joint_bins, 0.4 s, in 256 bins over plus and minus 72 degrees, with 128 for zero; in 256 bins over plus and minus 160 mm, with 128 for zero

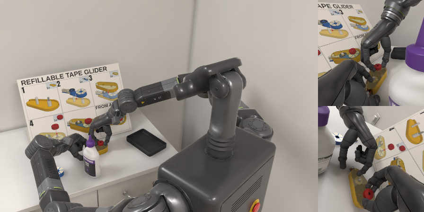R joints 98 32 -110 85 -99 39 -154, 583 -95 40, 0 0 -100, 82 57 0, 20, tips 16 28 124, 24 64 125, 5 63 126, -10 40 59, -22 40 53. L joints 56 10 -34 55 87 -70 -30, 574 -16 29, -27 -51 -81, -59 76 -28, 19, tips 15 -23 124, 15 -70 125, 6 -44 74, -10 -40 66, -21 -39 60. Torso joints 311. Camera -331 612 894, 56 -65 -51, -73 -68 5

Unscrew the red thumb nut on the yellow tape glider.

125 126 133 134 99 146 176 74 128 124 128 128 133 128 128 134 128 128 128 129 128 128 129 128 128 128 127 128 128 128 47 128 128 128 128 128 128 128 128 128 128 128 128 128 128 128 128
